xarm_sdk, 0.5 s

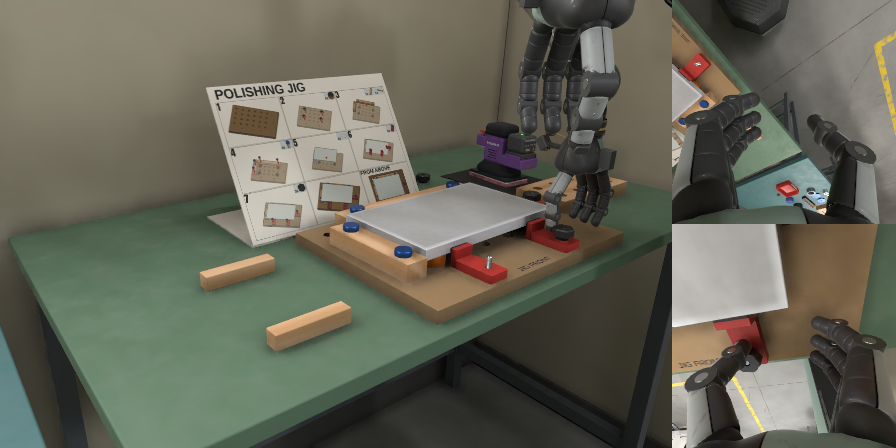R 275 -124 59, 1 0 -100, -71 -70 -1, 70, tips 0 -49 145, 23 39 146, 0 39 147, -23 39 147. L 381 332 304, 0 0 -100, -19 98 0, 54, tips 0 37 145, 23 -35 146, 0 -35 146, -23 -35 146. Base. Camera 474 887 405, 20 -91 -36, -98 -22 0
right.set_servo_cartesian([274.9, -123.8, 59.1, -179.7, -0.4, -45.4])
right.set_gripper_position(472)
right.move_thumb(0.0, -48.9, 144.9)
right.move_index(23.0, 38.7, 146.4)
right.move_middle(0.0, 38.9, 146.9)
right.move_ring(-23.0, 39.0, 146.8)
left.set_servo_cartesian([381.5, 332.5, 304.0, -179.9, 0.1, -169.1])
left.set_gripper_position(361)
left.move_thumb(0.0, 36.6, 144.6)
left.move_index(23.0, -35.3, 146.2)
left.move_middle(0.0, -34.7, 146.2)
left.move_ring(-23.0, -34.8, 146.3)
base.move(0.0, 0.0, 0.0)

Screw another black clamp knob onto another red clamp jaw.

right.set_servo_cartesian([292.6, -81.5, 58.5, -179.9, -0.3, -44.6])
right.set_gripper_position(56)
right.move_thumb(0.0, -9.3, 137.6)
right.move_index(23.0, 14.4, 143.3)
right.move_middle(0.0, 13.6, 143.2)
right.move_ring(-23.0, 13.6, 143.1)
left.set_servo_cartesian([382.0, 332.3, 303.9, -179.9, 0.1, -169.1])
left.set_gripper_position(367)
left.move_thumb(0.0, 37.3, 144.6)
left.move_index(23.0, -36.0, 146.2)
left.move_middle(0.0, -34.2, 146.3)
left.move_ring(-23.0, -35.2, 146.4)
base.move(-0.4, 0.1, 0.0)
